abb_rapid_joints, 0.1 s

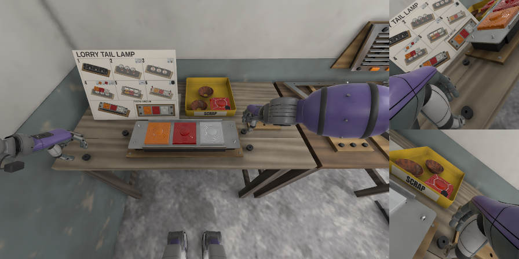R joints 103 57 -121 114 -148 51 -93, 472 -225 43, 0 0 -100, 100 -3 0, 36, tips 15 21 124, 24 73 125, 6 72 125, -10 40 66. L joints 109 99 -125 105 99 -25 -27, 348 442 43, 0 0 -100, -93 37 0, 36, tips 15 -21 125, 24 -72 125, 6 -73 125, -10 -40 66. Torso joints 509. Base. Head 0 54. Camera 110 0 514, 58 0 -81, 0 -100 0
T_ROB_R: MoveAbsJ [102.9,57.1,-120.7,113.6,-148.2,50.8,-92.7], vmax, fine, tool0;
T_ROB_R: g_MoveTo 36.0;
T_ROB_R: Set_thumb [14.6,21.3,124.1];
T_ROB_R: Set_index [24.1,72.7,125.5];
T_ROB_R: Set_middle [5.9,72.0,125.0];
T_ROB_R: Set_ring [-9.8,40.0,66.1];
T_ROB_L: MoveAbsJ [109.0,99.0,-125.4,105.0,99.0,-25.3,-27.4], vmax, fine, tool0;
T_ROB_L: g_MoveTo 36.5;
T_ROB_L: Set_thumb [14.9,-21.2,124.6];
T_ROB_L: Set_index [24.0,-72.4,125.4];
T_ROB_L: Set_middle [5.9,-73.0,125.4];
T_ROB_L: Set_ring [-9.8,-40.2,65.8];
Set_torso [509.4];
Set_base [0.0,0.0,0.0];
Set_head [-0.1,54.3];

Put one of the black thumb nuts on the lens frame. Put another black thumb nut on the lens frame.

T_ROB_R: MoveAbsJ [101.5,56.6,-120.7,112.4,-149.4,50.0,-92.0], vmax, fine, tool0;
T_ROB_R: g_MoveTo 36.1;
T_ROB_R: Set_thumb [14.7,21.2,124.1];
T_ROB_R: Set_index [24.1,72.8,125.5];
T_ROB_R: Set_ring [-9.8,40.0,65.8];
T_ROB_L: MoveAbsJ [108.2,97.7,-126.8,104.1,100.0,-23.1,-28.0], vmax, fine, tool0;
T_ROB_L: Set_thumb [14.8,-21.4,124.6];
T_ROB_L: Set_middle [5.9,-72.9,125.4];
T_ROB_L: Set_ring [-9.8,-40.2,65.9];
Set_base [0.1,-0.1,0.0];
Set_head [0.0,54.2];
